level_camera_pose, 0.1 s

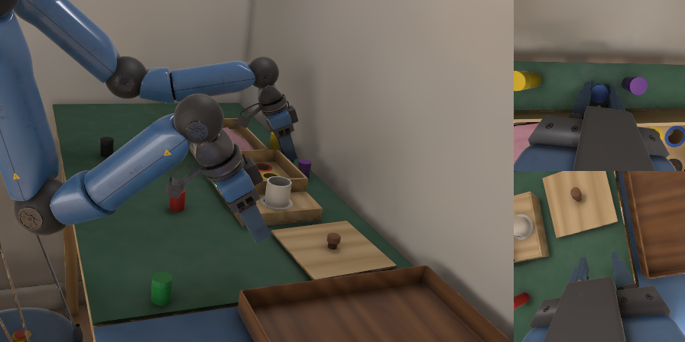R 47 474 870, 47 87 17, 34 1 -94, 45. L 138 531 1373, 40 91 8, 20 0 -98, 31. Base. Camera 563, 4 39 92, 99 -11 0
R512618467547587517534501406045 L535633593540591508520500402031 B500500500

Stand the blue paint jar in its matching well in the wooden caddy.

L535632593540591508520500402027
